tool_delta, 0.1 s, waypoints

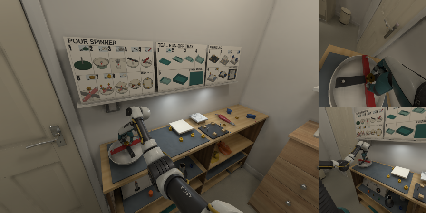R -193 514 543, 0 100 0, -100 0 -4, 17, tips 15 24 124, 15 68 126, 6 43 74, -10 40 66, -22 39 60. Base. Head -38 24. Camera 618, 1 44 90, 100 -2 0

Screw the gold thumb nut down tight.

R500501500500500515496t500502500i500496500m500501499r500500500l500500499 B500501500
